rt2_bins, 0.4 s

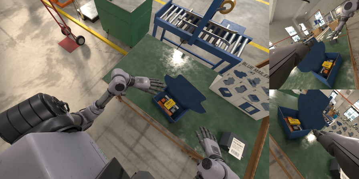R 433 -284 981, 0 0 -100, 90 44 0, 30, tips 58 102 76, 30 142 98, 5 151 105, -20 145 98, -44 119 89. L 412 146 1074, 20 -36 -91, -69 61 -39, 28, tips 56 -104 74, 30 -140 101, 5 -154 102, -20 -145 98, -44 -120 88. Base. Camera 198 41 1696, 25 27 -93, 73 -68 0

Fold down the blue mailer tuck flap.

0 128 128 128 128 128 128 177 127 129 127 128 128 128 128 128 128 128 129 127 128 129 127 166 88 136 116 106 72 182 128 128 128 128 128 128 128 128 128 128 128 128 128 128 128 128 128 128
